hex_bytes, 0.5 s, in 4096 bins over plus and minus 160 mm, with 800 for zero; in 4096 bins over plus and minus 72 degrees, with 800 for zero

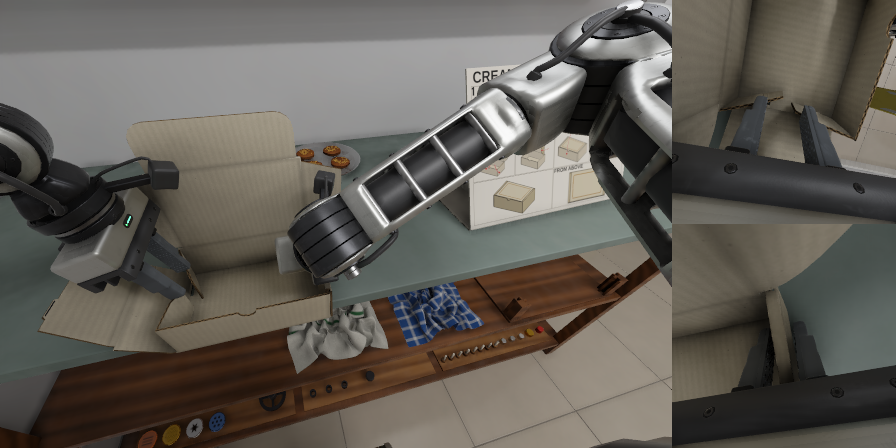R -36 336 294, -14 80 59, 97 -1 24, 21. L -221 291 216, 24 96 11, 24 6 -97, 34. Base. Camera 365, 0 67 75, 100 0 0

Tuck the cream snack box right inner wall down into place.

8158157EC8007DB80AF07800800800800800800ABE800800800
